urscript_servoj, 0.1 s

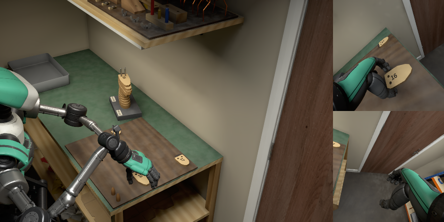R joints 81 69 -40 106 -114 96 -142, 524 -363 277, 1 0 -100, 98 -21 1, 61, tips 15 9 124, 21 85 126, 4 85 125, -12 86 122, -28 88 109. L joints 77 5 -77 78 29 -94 86, 575 -60 31, 2 1 -100, -94 -34 -2, 60, tips 16 -9 124, 24 -84 125, 6 -84 126, -10 -41 66, -21 -39 59. Torso joints 226. Base. Camera 316 -1337 1248, 24 80 -56, 96 -26 3
servoj([1.4104, 1.1997, -0.6998, 1.8431, -1.9852, 1.6668, -2.4782]) # right
rq_move(92) # right
set_thumb([0.015, 0.009, 0.124]) # right
set_index([0.021, 0.085, 0.126]) # right
set_middle([0.004, 0.085, 0.125]) # right
set_ring([-0.012, 0.086, 0.122]) # right
set_little([-0.028, 0.088, 0.109]) # right
servoj([1.3463, 0.0810, -1.3473, 1.3590, 0.4981, -1.6399, 1.5040]) # left
rq_move(95) # left
set_thumb([0.016, -0.009, 0.124]) # left
set_index([0.024, -0.084, 0.125]) # left
set_middle([0.006, -0.084, 0.126]) # left
set_ring([-0.010, -0.041, 0.066]) # left
set_little([-0.021, -0.039, 0.059]) # left
set_torso([0.226])
set_base([0.000, 0.000, 0.0000])

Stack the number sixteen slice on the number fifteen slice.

rq_move(90) # right
set_thumb([0.015, 0.008, 0.124]) # right
servoj([1.3364, 0.0801, -1.3531, 1.3524, 0.4892, -1.6276, 1.5085]) # left
rq_move(117) # left
set_thumb([0.015, -0.013, 0.124]) # left
set_index([0.024, -0.079, 0.125]) # left
set_middle([0.006, -0.079, 0.126]) # left
set_little([-0.021, -0.039, 0.060]) # left
set_base([0.000, 0.000, 0.0003])
